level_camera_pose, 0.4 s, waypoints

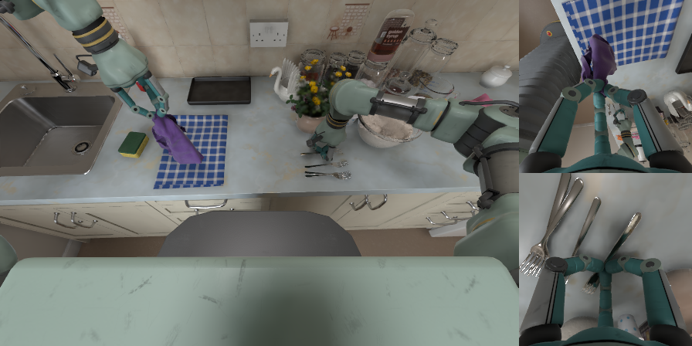R 223 558 405, 0 100 0, -8 0 100, 2, tips 0 -11 132, 6 5 133, -7 4 132. L -241 324 362, 21 98 0, -33 7 94, 2, tips 0 3 145, 11 -4 148, 0 -12 142. Base. Head 0 60. Camera 1484, 0 87 50, 100 0 0
R556639351500600500492500600002t500500500i500500500m500500500 L440581340521598500467507594002t500500500i500500500m500500500 B500500500 E500500

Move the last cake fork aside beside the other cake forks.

R558643352500600500493500600000t500504498i496497497m504498497 L440581340521598500467507594045t500468475i458522457m524526472
